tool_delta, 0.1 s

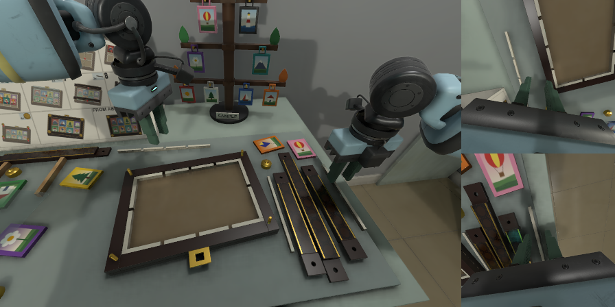R 249 331 268, 0 100 1, 99 0 14, 28. L -160 257 326, 0 100 -1, -29 -1 -96, 28. Base. Camera 376, 0 70 71, 100 0 0

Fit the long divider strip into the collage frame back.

R500500500500500500500 L479452530500500467500 B500500500
